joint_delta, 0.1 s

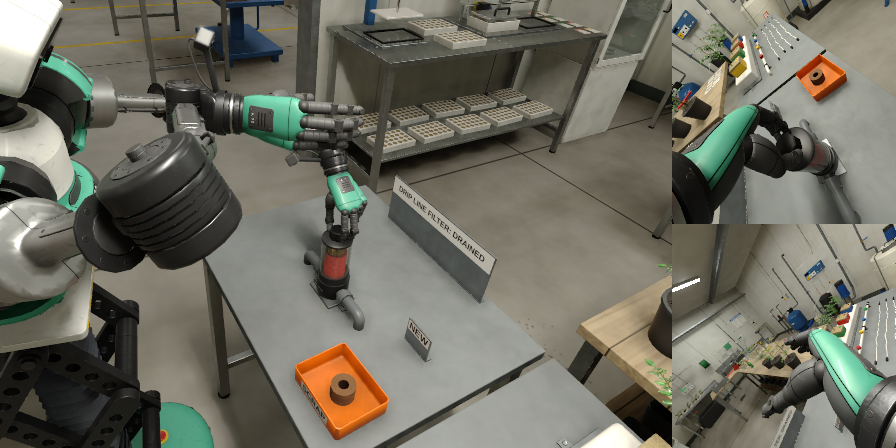R joints 127 33 -104 130 -148 105 2, 476 -55 596, 92 36 -14, 38 -91 15, 96, tips 15 -12 123, 21 106 124, 4 106 125, -13 107 122, -28 104 102. L joints 73 31 -79 60 107 -61 -57, 579 107 203, 0 -1 -100, -23 97 -1, 26, tips 28 -27 123, 24 -69 125, 5 -66 124, -10 -43 56, -22 -42 51. Torso joints 386. Base. Camera 241 -728 910, 29 74 -61, 95 -31 8

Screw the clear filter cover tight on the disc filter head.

L498515495529483526549486t499498500i500501500m500501500r500500500l500500500
